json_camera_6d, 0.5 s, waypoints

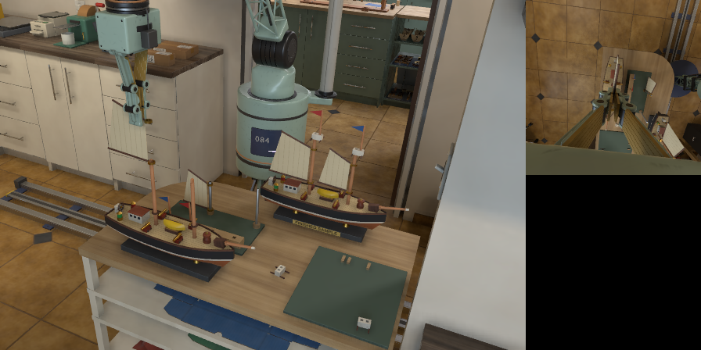R -297 -141 1117, -4 87 49, 42 -42 80, 2. Base. Camera 1635, 4 -87 -49
{"arm": {"position": [-0.297, -0.141, 1.117], "rotation": [-0.904, -0.242, 0.352, 0.425, -0.424, 0.800], "gripper": 0.002}, "base": [0.000, 0.000, 0.000]}

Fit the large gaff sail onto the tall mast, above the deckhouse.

{"arm": {"position": [-0.301, -0.060, 1.163], "rotation": [-0.904, -0.242, 0.352, 0.425, -0.423, 0.800], "gripper": 0.000}, "base": [0.000, 0.000, 0.000]}
